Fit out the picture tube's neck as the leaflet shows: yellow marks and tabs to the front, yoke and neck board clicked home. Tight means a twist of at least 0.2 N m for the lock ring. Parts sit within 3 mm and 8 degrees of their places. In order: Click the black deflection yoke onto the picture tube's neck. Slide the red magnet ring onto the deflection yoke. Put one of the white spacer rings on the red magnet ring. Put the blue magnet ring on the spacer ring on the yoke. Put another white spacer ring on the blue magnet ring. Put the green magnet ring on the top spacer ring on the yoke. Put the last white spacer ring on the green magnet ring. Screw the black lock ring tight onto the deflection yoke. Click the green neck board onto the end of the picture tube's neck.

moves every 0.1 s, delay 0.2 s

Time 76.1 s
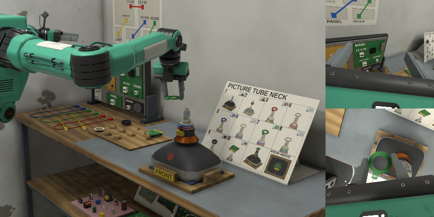C514 R512595658510595530595500469047e452552566 L402560815599510513513502401110e317639785

R512502482
R505501491
R501500497
hold
hold
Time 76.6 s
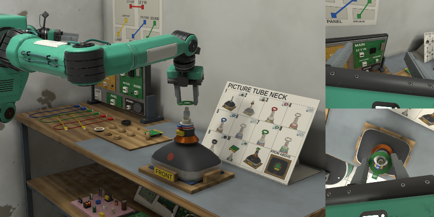C514 R521596645509595530596500471047e449550563 L402560815599510513513502401110e317639785

hold
hold
R497498501
hold
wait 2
R498503499
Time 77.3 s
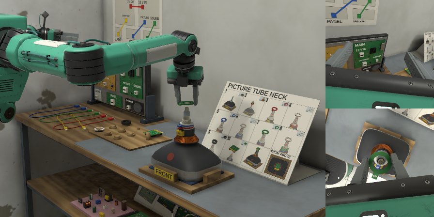C514 R521596645509595530596500471047e449550563 L402560815599510513513502401110e317639785

R497508498
R497514498
R498518500
R499521501
R499520501
R499515500
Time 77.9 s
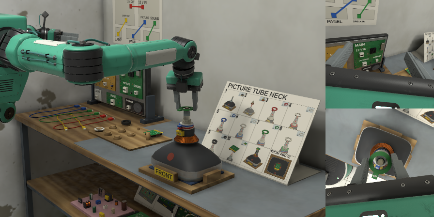C514 R520602644509595530596500470047e448550563 L402560815599510513513502401110e317639785

R498510500
R498507500
R499505500
R499505500
R498505500
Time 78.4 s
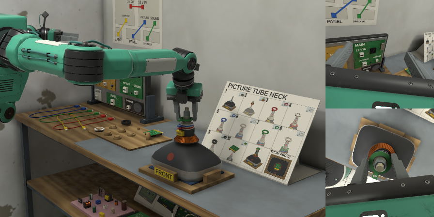C514 R520610644509595530596500470047e449550563 L402560815599510513513502401110e317639785

hold
hold
hold
R499499500500500500510
R499499500500500500509
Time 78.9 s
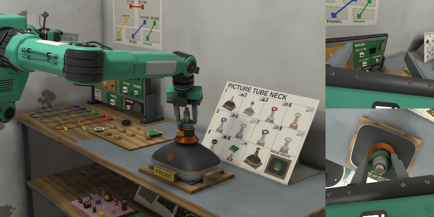C514 R520613644509595530596500470047e449551563 L402560815599510513513502401110e317639785

hold
hold
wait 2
R498490500
R498480500
R498468501
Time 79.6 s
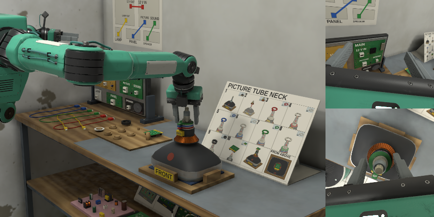C514 R520613644509595530596500470056e449551563 L402560815599510513513502401110e317639785

R496463505
R488466515
R479477527
R472490537
R468501542
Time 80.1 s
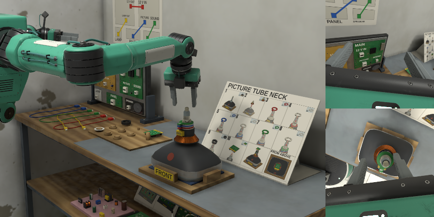C514 R517597648509595530596500470056e449550563 L402560815599510513513502401110e317639785

R466507545501500500500
R466509545501501500500e517510515
R465510545e519510519
R465509545
R465510545500501500500
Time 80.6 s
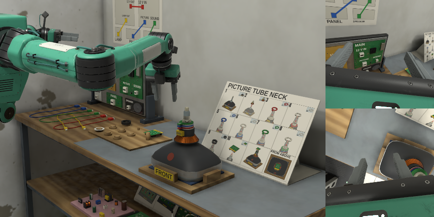C514 R501599671510595530595500469056e455555569 L402560815599510513513502401110e317639784

R466510545
R465511545501501500500
R465511545501501500500
R465510545
R467509544500501501500
